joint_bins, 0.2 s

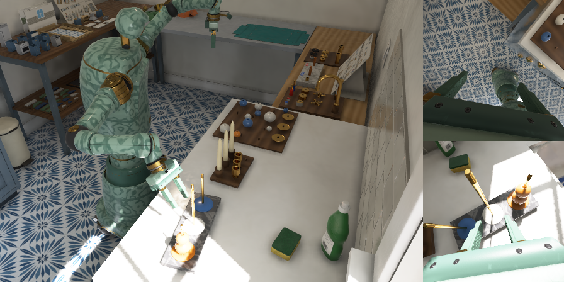R joints 117 107 -95 90 -128 80 -7, 380 -731 128, 49 -33 -80, -54 -84 1, 48. L joints 144 48 -113 89 164 -128 84, 481 306 279, 0 0 -100, 0 -100 0, 110. Torso joints 295. Base. Camera 490 -1536 945, -1 81 -59, 100 1 1

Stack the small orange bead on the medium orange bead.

130 130 123 159 122 132 144 110 128 128 128 129 128 128 128 255 129 128 128 128
